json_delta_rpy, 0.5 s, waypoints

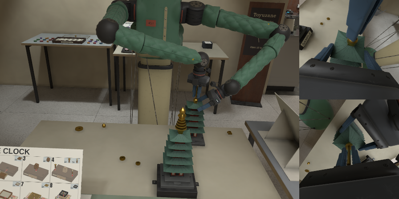R 534 237 298, 0 -1 -100, 55 84 -1, 15. L 535 257 237, -2 -81 -58, -100 3 0, 92. Base. Camera 1816 -12 889, -90 -1 -44, -2 100 3

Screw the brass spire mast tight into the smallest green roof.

{"right": {"position": {"x": -0.5, "y": -0.4, "z": 0.1}, "rotation": {"roll": 0.4, "pitch": 0.0, "yaw": 62.5}}, "left": {"position": {"x": -0.5, "y": -0.7, "z": -0.7}, "rotation": {"roll": 0.1, "pitch": 0.0, "yaw": 0.0}, "grip": 0.79}, "base": {"forward": 0.0, "left": 0.1, "turn_left": 0.0}}
